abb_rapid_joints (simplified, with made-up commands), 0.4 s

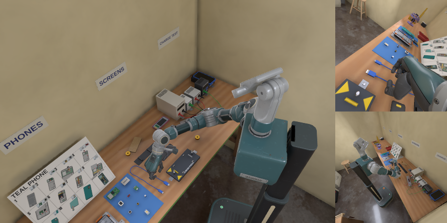R joints 42 22 -56 91 66 -65 -23, 489 73 47, -10 4 -99, 28 96 1, 12, tips 17 28 107, 18 65 108, 6 43 74, -10 40 66, -21 39 60. Torso joints 718. Base. Camera 125 632 1226, 29 -63 -72, -93 -35 -7
MoveAbsJ [41.7,22.4,-56.3,91.1,65.6,-65.5,-23.0], v10, fine, tool0;
g_MoveTo 11.6;
Set_thumb [17.2,27.8,106.8];
Set_index [17.6,65.4,108.2];
Set_middle [6.2,43.3,74.4];
Set_ring [-9.6,39.9,66.4];
Set_little [-21.3,38.9,60.1];
Set_torso [718.0];
Set_base [0.0,0.0,0.0];

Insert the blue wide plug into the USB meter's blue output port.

MoveAbsJ [40.5,21.9,-57.1,89.4,65.9,-64.0,-26.1], v50, fine, tool0;
Set_thumb [17.5,28.2,106.2];
Set_middle [5.6,43.4,74.2];
Set_ring [-9.6,39.9,66.5];
Set_little [-20.6,39.0,59.3];
Set_base [-0.1,0.0,0.0];
